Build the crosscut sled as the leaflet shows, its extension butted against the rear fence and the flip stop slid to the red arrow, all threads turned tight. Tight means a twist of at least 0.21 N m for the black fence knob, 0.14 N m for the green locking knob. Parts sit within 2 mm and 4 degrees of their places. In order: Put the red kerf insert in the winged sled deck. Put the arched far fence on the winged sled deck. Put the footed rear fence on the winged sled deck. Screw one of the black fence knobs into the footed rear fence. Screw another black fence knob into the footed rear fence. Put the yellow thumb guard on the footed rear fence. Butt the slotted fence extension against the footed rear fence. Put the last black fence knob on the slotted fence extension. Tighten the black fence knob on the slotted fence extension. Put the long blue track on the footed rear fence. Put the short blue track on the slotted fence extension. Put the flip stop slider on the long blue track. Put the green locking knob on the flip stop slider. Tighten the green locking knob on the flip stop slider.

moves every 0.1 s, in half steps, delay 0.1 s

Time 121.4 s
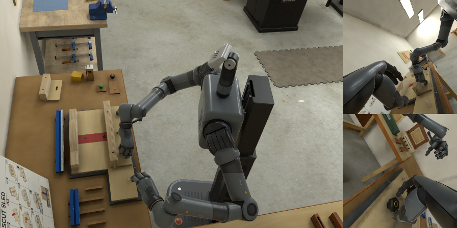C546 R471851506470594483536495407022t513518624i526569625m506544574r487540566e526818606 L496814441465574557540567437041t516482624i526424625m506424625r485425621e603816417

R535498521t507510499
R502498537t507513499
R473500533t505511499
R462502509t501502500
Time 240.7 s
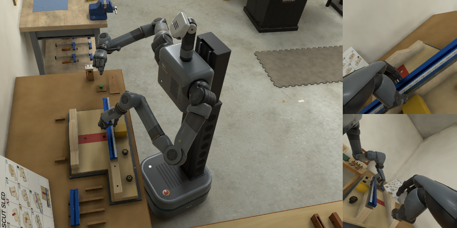C546 R428814620494574433493433426020t517521624i526571625m506544575r487540567e509785702 L448838541500600501598500521031t517477623i526429624m506429624r486457556e532817482

L501500497
hold
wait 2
L502504499
L502508499
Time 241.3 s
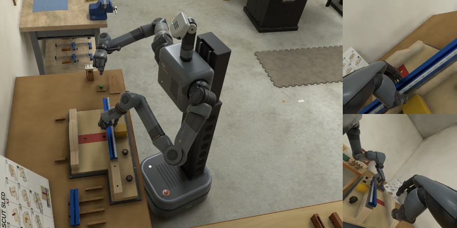C546 R428814620494574433493433426020t517521624i526571625m506544575r487540567e509785702 L448838541499600501598500521031t517477623i526429624m506429624r486457556e533817482

L501512497
L501510497
L501508497
L501506497
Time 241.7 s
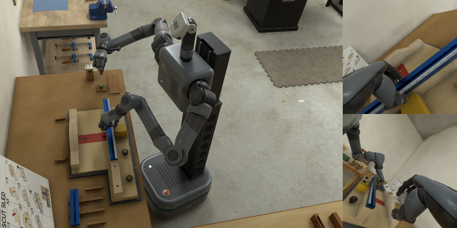C546 R428814620494574433493433426020t517521624i526571625m506544575r487540567e509785702 L448840541500600501598500521031t517477623i526429624m506429624r486457556e533818482

L501504497
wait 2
Lt501483496i499508498m500508497
L501502497t500496500i500502500m500502500
Lt500501500i500499500m500499500
